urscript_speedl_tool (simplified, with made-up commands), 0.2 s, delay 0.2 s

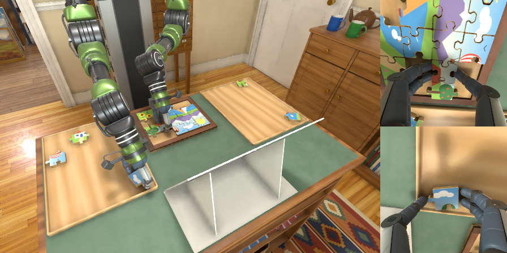R -146 562 383, 0 100 0, -68 -1 73, 65, tips 0 -41 145, 12 41 147, -12 41 147. L -93 558 617, 1 100 1, 48 1 -88, 41, tips 0 29 145, 12 -29 146, -12 -29 146. Base. Camera 585, 1 68 74, 100 -2 0

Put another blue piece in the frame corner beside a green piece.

right: speedl(in_tool([0.000, 0.000, 0.000, 0.00, 0.00, 0.00]), a=5)
right: rq_move(150)
right: set_thumb([0.000, 0.017, 0.000])
right: set_index([0.000, -0.017, 0.000])
right: set_middle([0.000, -0.017, 0.000])
left: speedl(in_tool([0.000, 0.000, 0.000, 0.00, 0.00, 0.00]), a=5)
left: rq_move(165)
left: set_thumb([0.000, 0.034, 0.003])
left: set_index([0.000, -0.027, 0.005])
left: set_middle([0.000, -0.029, 0.003])
set_base([0.000, 0.000, 0.00])
